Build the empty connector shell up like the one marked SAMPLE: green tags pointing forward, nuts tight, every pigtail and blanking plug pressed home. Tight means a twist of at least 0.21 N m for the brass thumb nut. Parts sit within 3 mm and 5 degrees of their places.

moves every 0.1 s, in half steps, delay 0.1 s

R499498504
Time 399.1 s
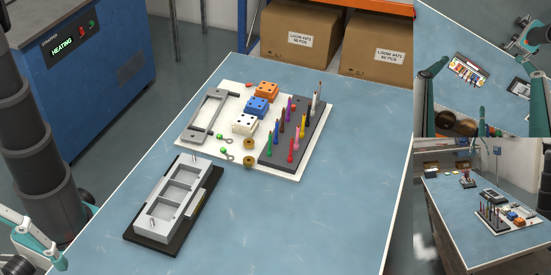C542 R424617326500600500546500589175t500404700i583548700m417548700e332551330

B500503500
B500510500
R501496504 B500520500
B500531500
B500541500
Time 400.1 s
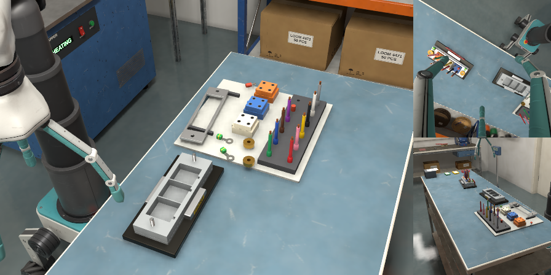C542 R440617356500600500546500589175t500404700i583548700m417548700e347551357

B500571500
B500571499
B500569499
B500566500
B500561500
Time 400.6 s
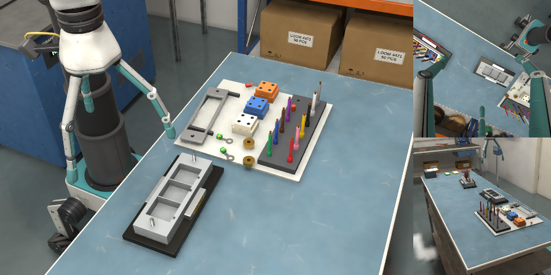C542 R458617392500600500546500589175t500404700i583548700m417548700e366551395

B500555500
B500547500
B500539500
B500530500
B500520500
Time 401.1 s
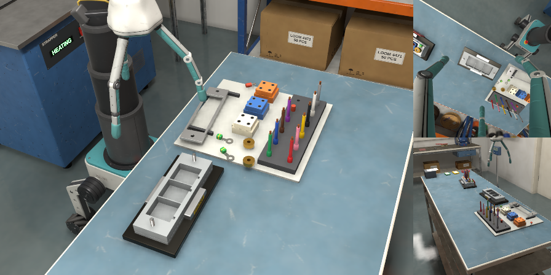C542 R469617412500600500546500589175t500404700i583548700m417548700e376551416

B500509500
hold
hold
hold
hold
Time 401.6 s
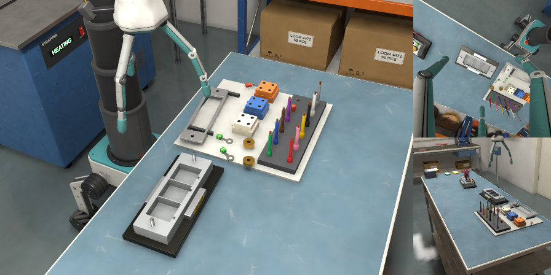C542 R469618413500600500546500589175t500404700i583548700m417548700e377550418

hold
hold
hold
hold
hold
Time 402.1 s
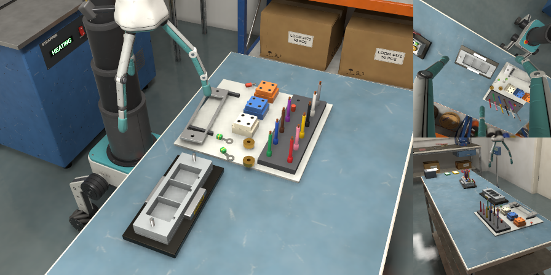C542 R469617414500600500546500589175t500404700i583548700m417548700e378551418

R514510520t500501500i499499500m501499500
R529524540t500507500i494497500m506497500
R551544568t500512500i490494500m510494500
R567558588t500511500i490495500m510495500
R578568601500498500500t500511500i491495500m509495500
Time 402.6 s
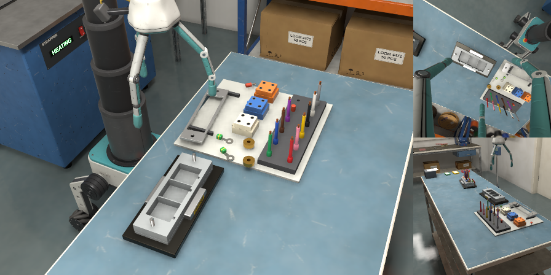C542 R475622420500600500546500589158t500414700i574543700m426543700e382554418

R585572607t500511500i491495500m509495500
R584574609t500511500i491494500m509494500
R584572609t500511500i491494500m509494500
R584572609498498500500t500511500i491495500m509495500
R584572609t500511500i490495500m510495500
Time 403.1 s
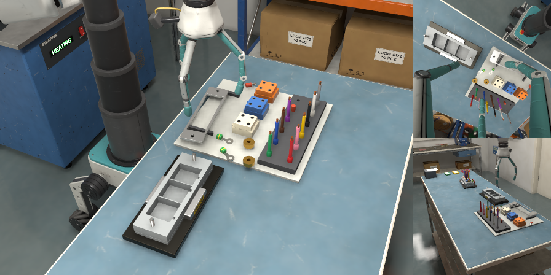C542 R495640445499600500546500589119t500435700i558533700m442533700e407574423

R584574609t500511500i490495500m510495500
R584574609t500511500i490494500m510494500
R584574609t500511500i490494500m510494500
R583574607t500512500i490494500m510494500e589546565
R578576601499498498500t500501500i497498500m503498500
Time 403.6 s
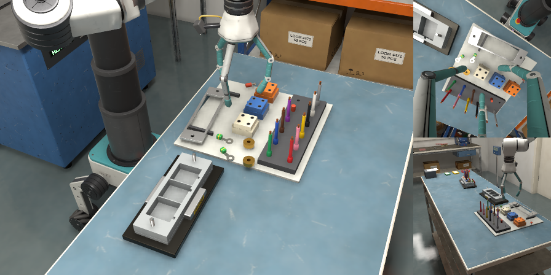C542 R512654465499600500545500589085t500452700i543525700m457525700e424585433

R569576589t500512498i486492498m514492498
R544570562t500503500i498499500m502499500
R522558534t500505499i494496499m506496499
R505538512t500498501i502501501m498501501
R501520504
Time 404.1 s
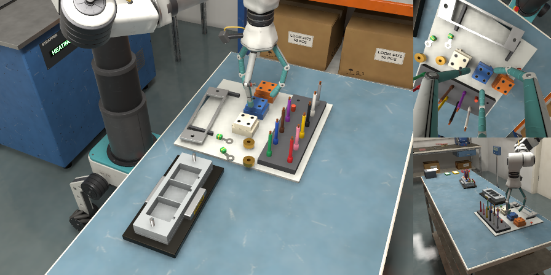C542 R523670480499600500544501590064t500461699i533519699m467519699e438593447

R500508500
R500504502
hold
hold
hold
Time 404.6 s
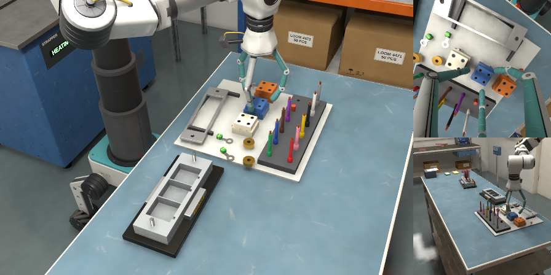C542 R523672479500600500544500590067t500460700i535520700m465520700e438594447

hold
hold
R499496504
R499494506
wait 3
R500512502t500503500i498499500m502499500
R500522502502500500500t500505500i495497500m505497500
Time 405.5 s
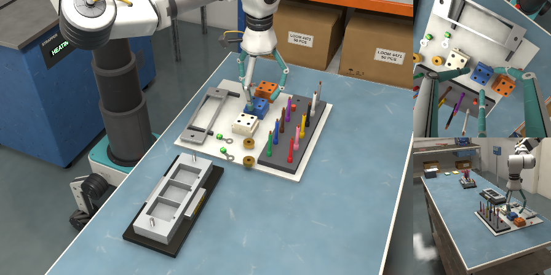C542 R523672480500600500544500590066t500461700i534520700m466520700e438594447

R500522502t500506500
R500512502t500506500i495497500m505497500
Rt500506500i495497500m505497500
Rt500506500i495497500m505497500
Rt500506500i499500500m501500500
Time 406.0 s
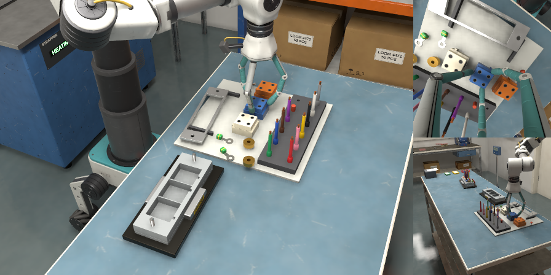C542 R523675480500600501544500590049t500470700i528516700m472515700e438595448

Rt500502499i497499499m503499499
Rt500508498i489494497m511494497
Rt500513496i481489494m519489494
Rt500517495i477487493m524487493
hold
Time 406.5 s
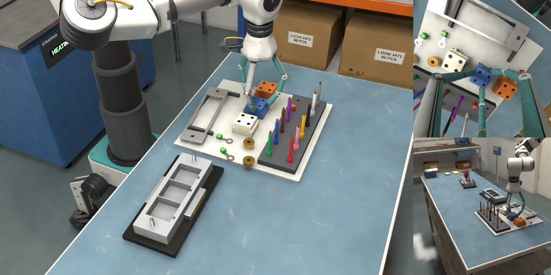C542 R523675480500600501544500590045t500473699i526515699m474515699e438595448

Rt500515496i477488493
R500492502t500514496
R498470501
R497442497498506500500
R484414480498538500500
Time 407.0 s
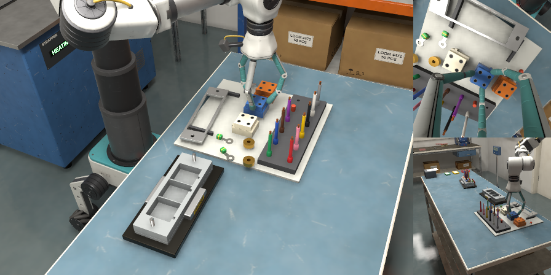C542 R523671480500600501545500589044t500474698i526515699m474515699e437594447

R471404458500574500500
R452422428500604500500
R437452404500616502500
R426478389500618502500
R423490384500620502500
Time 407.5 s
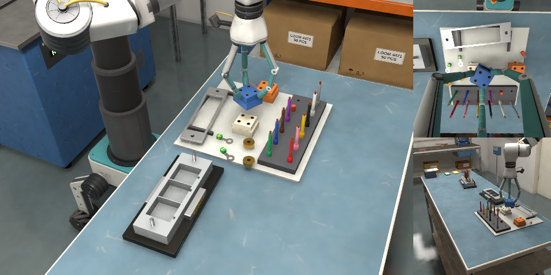C542 R515658467500600500588500548044t500474698i526515699m474515699e429593441

R423496384500620500500e405496466
R423498384500620502500
R423496384500618502500i476489493m523488493
R423496384500618502500
R423496384498618501500
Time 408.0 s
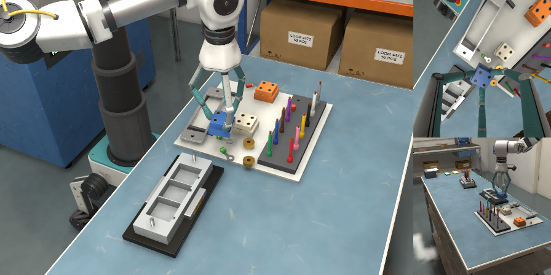C542 R497657439500600501589501455044t500474698i526515699m474515699e406592434

R423496384498618501500
R425496385498620501500t500513497m524489493
R425496385498620500500
R423498384498620500500t500508498i475490492m526492492
R423498386498618500500
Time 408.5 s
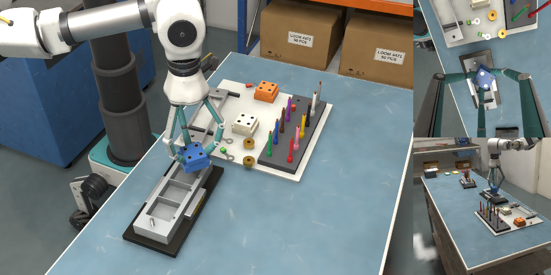C542 R482657416500600501530501405040t500479697i526514699m474513699e393590432

R428504392498610501500i474492492m526493492
R435514404498598501500i475494493m525494493e469494499
R455528433498566501500
R476536465498534500500m525494493
R492530490t500506499
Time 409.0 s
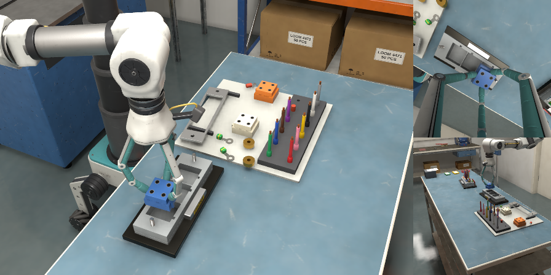C542 R468662395500600501460500408040t500479697i526514699m474514699e384589432

R500518500498502500500i475494493m526495493
R499506504t500505499
R499502504i474494493
Ri474495493
Rt500504499
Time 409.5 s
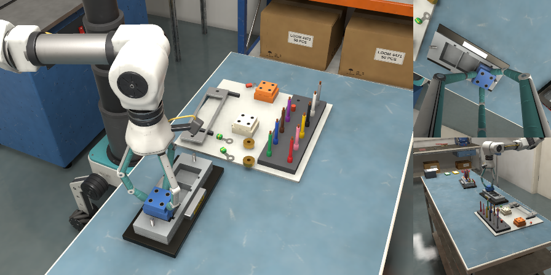C542 R468665394500600500459500409040t500479698i526514699m474514699e385590433

hold
Rm526495492
Rt500503499
R499496504i473495492m527496492
R502498509495500503500
R505498514489502503500t500503500
R507498514489502503500i473496493
hold
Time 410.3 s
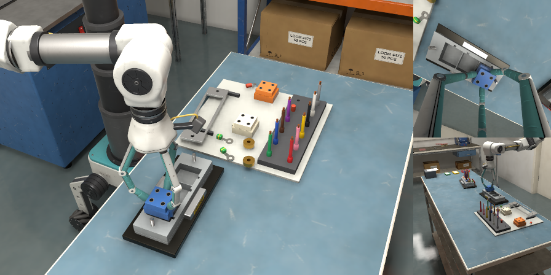C542 R469665395498600496459495409041t500479698i526514699m474515699e385591433

hold
R499496504i473495492
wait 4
R500498502
R500500502
R500504502
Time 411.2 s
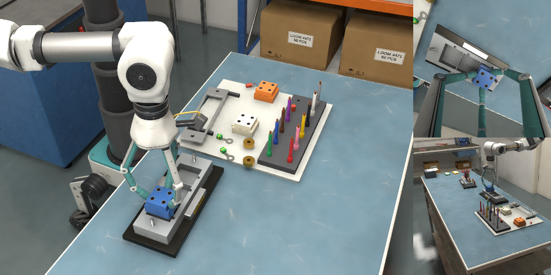C542 R469665396498600495458494409041t500479698i526515699m474515699e385591434

R499506504
R499508504
R499510504
R499512504
R499512504
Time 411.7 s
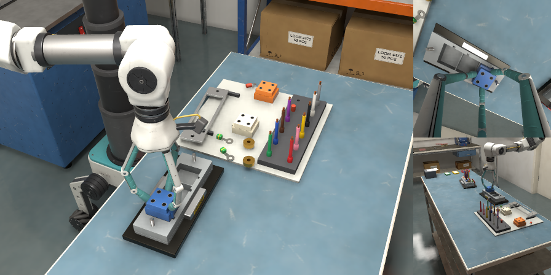C542 R469667396498600495458494409041t500479698i526515699m474515699e385592434

R500510502t500502499
R500510502498500500500
R500510502
R499510504
hold
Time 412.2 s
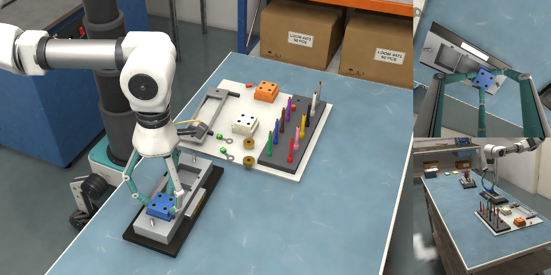C542 R469670396498600494458494409041t500479698i526515699m474515699e386593435

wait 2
R500498502t500502500i481495495m519495495
Rt500501500i493499499m507499499
Rt500499500i500501500m500501500
Ri501501500m499501500
Rt500498500i501501500m499501500
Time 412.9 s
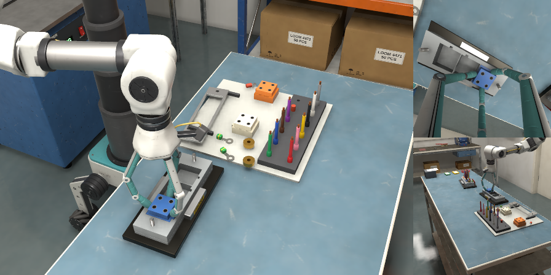C542 R469671396498600494458494409045t500478698i528516700m472515699e386594435

Rt500497500i501501500m499501500
Rt500492500i504503500m496503500
Rt500485501i509505500m491506500
Ri507504500m493504500
Rt500493501i502502500m498502500
R499492504t500497500i499500500m501500500
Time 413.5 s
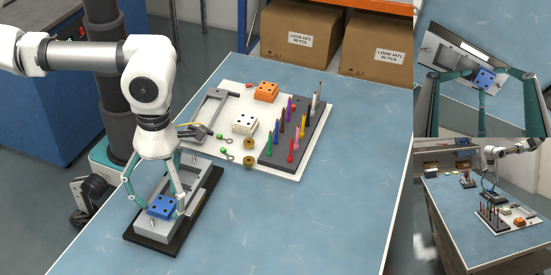C542 R469671396498600494458494409067t500463699i536520700m464520699e386594435

R502472509500498500500
R508452516500494500500t500499500
R529442548502480500500
R554448583504464501500
R575466615503450503500
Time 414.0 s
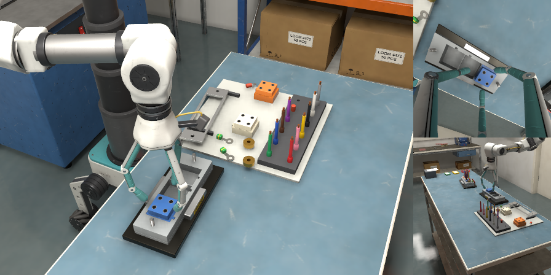C542 R472664400498600494464494407068t500460699i535520700m465520700e387593434

R586480630503444503500
R590492637504440501500e570522515
R590498637506440501500e574522518
R590504637506440501500e579522523
R590508637504440501500
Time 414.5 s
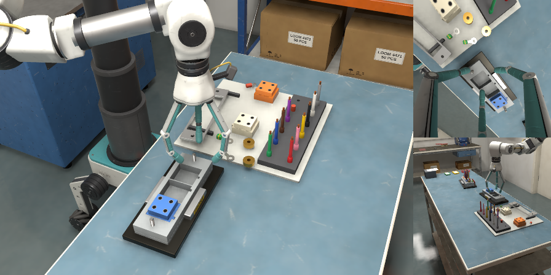C542 R489661424499600496501496400068t500460699i535520700m465520700e399597437

R589510639504440499500
R588512637504440499500
R582516627504446499500
R571522612502452499500
R549530578502470499500
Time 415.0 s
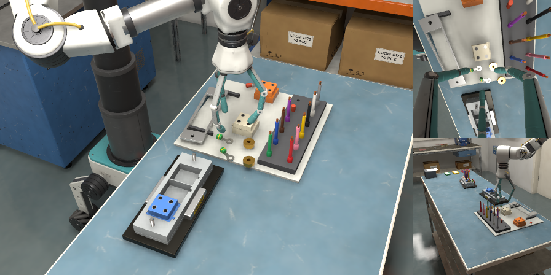C542 R508664453499600499544499410068t500460699i535520700m465520700e418602445

R526534544
R508528516500496498500
R501518506
R500510502
hold
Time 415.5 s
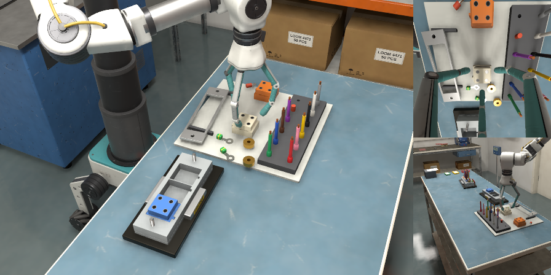C542 R515671463500600500556500417068t500460699i535520700m465520700e424605450

hold
hold
hold
R497512503t500505500i496497500m504497500
R497524503
R499524504t500505500i495497500m504497500
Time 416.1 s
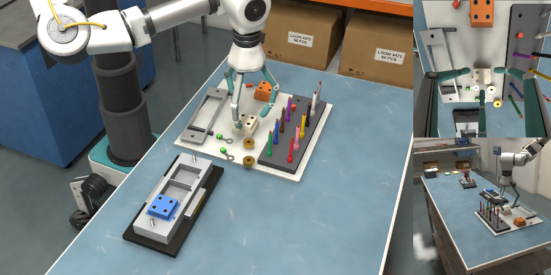C542 R515672463500600500556500417065t500461699i534520700m466520700e424605450

Rt500505500i495498500m505498500
Rt500505500i495498500m505498500
Rt500505500i495497500m505498500
Rt500499500i500499500m504497500
Rt500499500m504497500
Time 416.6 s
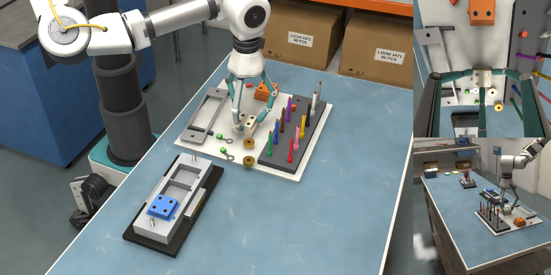C542 R515675463500600500556500417050t500469699i528516700m474516700e424606451

Rt500502500i497498499m501499500
Rt500509498i489494497m509495497
Rt500515496i481489494m517490494
Rt500518495i478486493m521488492
Rm520488493
R498492501t500516496i478486493
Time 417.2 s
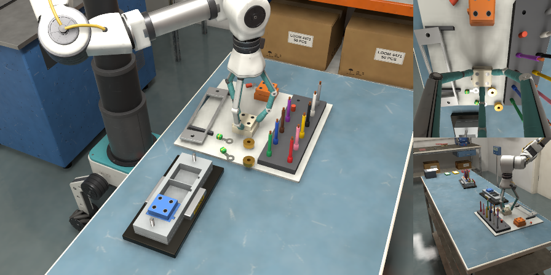C542 R515675463500600500556500417045t500471699i526516699m477513698e424606451

R498470501m519489494e501488486
R496444499500494500500
R490422489500462500500
R483416477500424502500
R469426457500394502500
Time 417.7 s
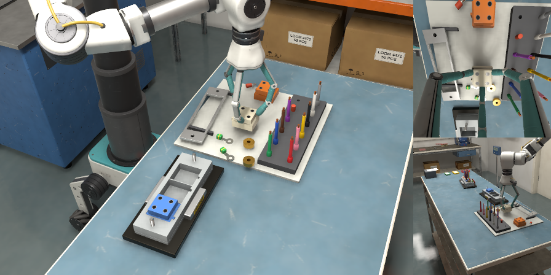C542 R514666462501600500565500424045t500471699i526516699m477513699e423601445

R458446442500384502500
R447468431502380500500
R444484427502380500500
R440494424500378500500
R443496422500380500500
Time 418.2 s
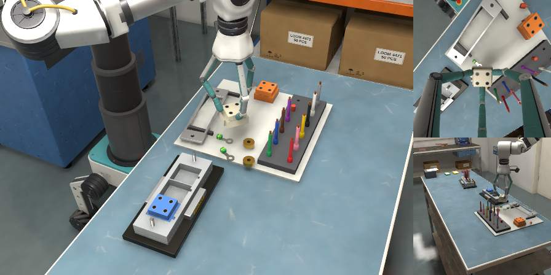C542 R506658450500600500600500490045t500471699i526516699m477513699e415590434

R443496422500380502500i479485493
R443496422500380502500
R442496424500378500500
R443496422500378500500
R440496424500378500500
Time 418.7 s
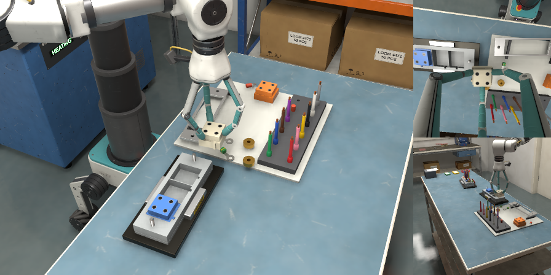C542 R492658431500600500563500577045t500471699i526516699m478514699e400576424

R442498424500380500500
R442498424500380500500
R443498422500380500500e454452485
R444504425500382500500e458456488
R447514429498392500500
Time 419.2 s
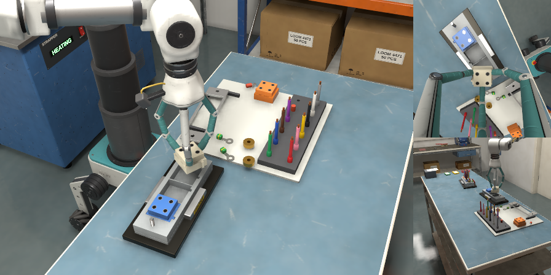C542 R481658416500600501489499599045t500471699i526516699m478514699e391568421

R462528452498424500500
R478534474
R493530494
R498518501
R499508504
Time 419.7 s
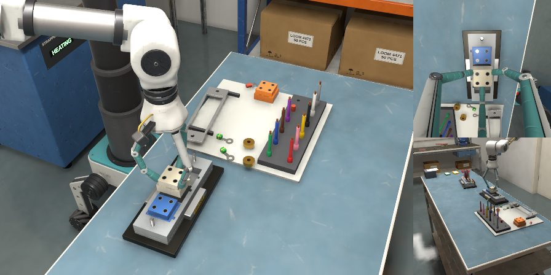C542 R474664406500600500442500581045t500471699i526516699m478514699e386565420

R499502504
R499500504500500500500
hold
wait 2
Ri478485493m519490494
R501496502500498502500
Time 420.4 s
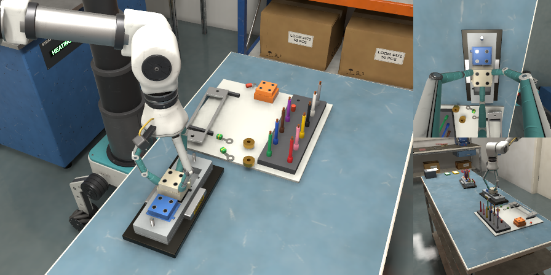C542 R474665406500600500442500581045t500471699i526516699m478514699e387566420

hold
hold
R501500502500500502500
R500504502
R499508504
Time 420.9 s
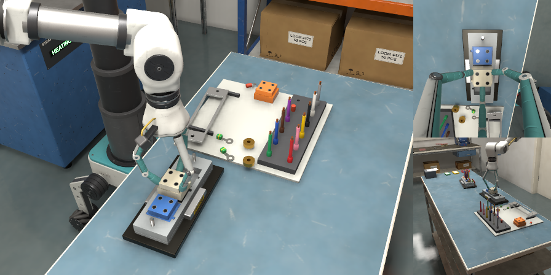C542 R474665406499600500441499581045t500471699i526516699m478514699e388566420

R499510504
R499512504
R500512502
R500510502
R500510502
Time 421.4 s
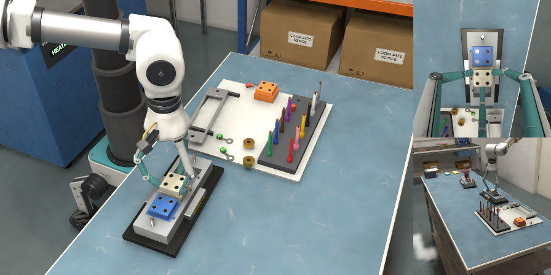C542 R474668406498600500441499581045t500471699i526516699m478514699e389568421

R499510504
R499510504
R499508504
hold
hold
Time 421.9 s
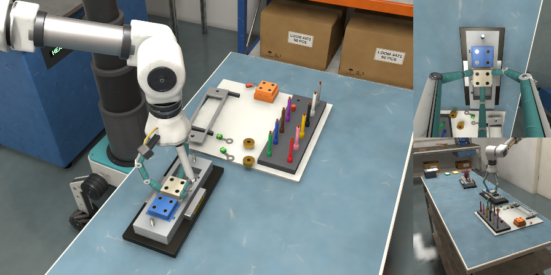C542 R474671406498600500441499581045t500471699i526516699m478514699e389569421

hold
R500498502t500512497i483488495m514492496
Rt500504499i494496499m505497499
Rt500499500i501500500m499500500
Rt500499500i501501500m499501500
Rt500498500i501501500m499501500
Rt500498500i501501500m498501500
Rt500495500i504502500m494503500
Rt500492501i507503500m490505501
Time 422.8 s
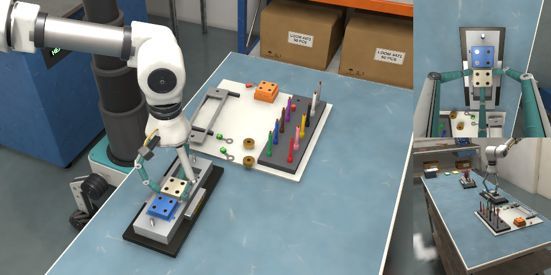C542 R474671406499600500441499581052t500467699i529518699m475516699e389569421

hold
Rm495502500
Rt500499500
Rt500499500
R499494504m499500500
R503478511500502500500
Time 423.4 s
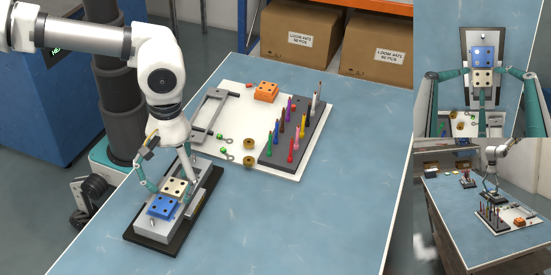C542 R474671406499600500441499581069t500459700i536521699m465520699e389569421

R511462523500508500500
R532456555500520500500
R551462587500534500500
R570472618500546500500
R579478631498552500500
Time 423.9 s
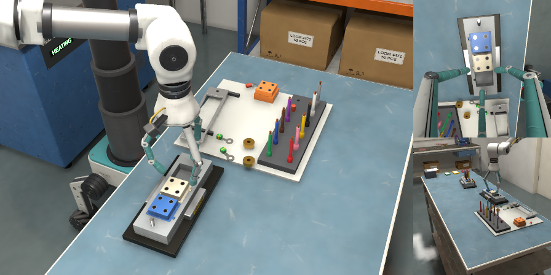C542 R480665416499600500452499588069t500459700i536521699m465520699e391569421

R584484638498554500500
R583486640500556500500
R583488642500556498500e587548534
R583488640500556498500
R583490640500556498500
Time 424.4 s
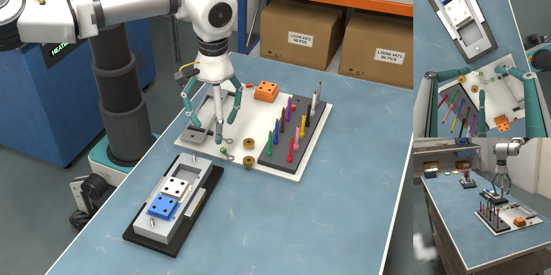C542 R498662444499600500491500600069t500459700i536521699m465520699e407580426

R583490640500556500500
R581490639500556500500
R581492639498556500500
R581498639498556500500
R581504639498554500500
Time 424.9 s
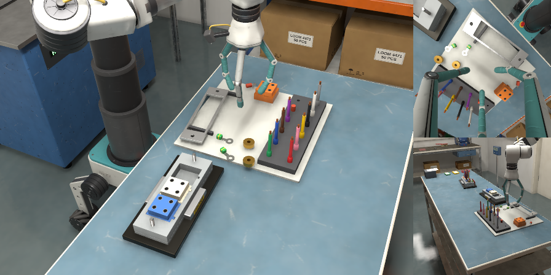C542 R516661473499600500532500595069t500459700i536521699m465520699e429590439

R576520628500548498500
R565534613500540498500
R541546576500526498500
R521548540
R507536512
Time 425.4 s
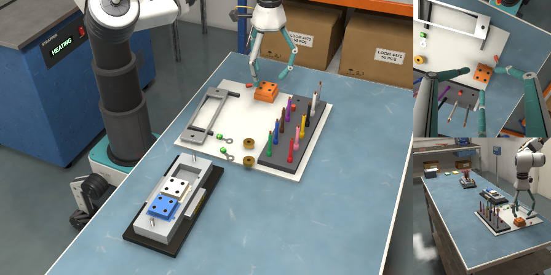C542 R530667497499600500559500581069t500459700i536521699m465520699e447598458

R501522504
R500508502
R497504503
hold
hold
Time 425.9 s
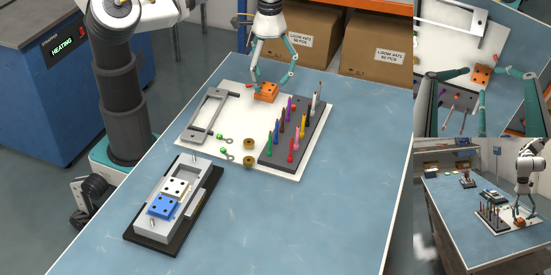C542 R531671497500600500559500581069t500459700i536521699m465520699e447600460

R500498502
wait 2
R500512502t500505500i496498500m504498500
R500524500498500500500
R500526500t500505500i496498500m504498500
Rt500505500i496497500m504498500
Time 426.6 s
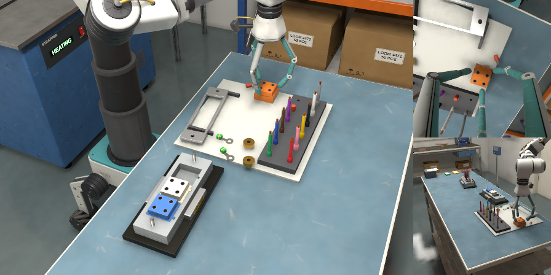C542 R531675497500600500559500581060t500464700i532519700m468518699e446601461

Rt500505500i496497500m504498500
Rt500505500i496497500m504498500
Rt500505500i495498500m504498500
Rt500505500i500501500m504497500
Rt500504499i494497499m505497499
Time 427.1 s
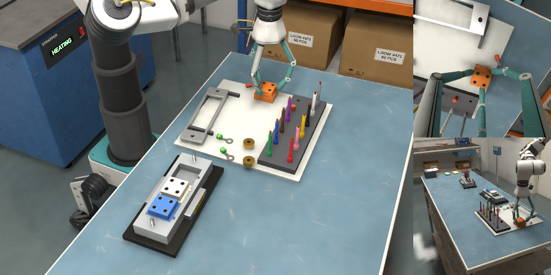C542 R531675497500600500559500581050t500471700i529516700m472516700e446601461

Rt500510497i486492496m513492496
Rt500516495i478487493m521488493
Ri479489494m522488493
Ri480491494m523488493
R498494501m523487493
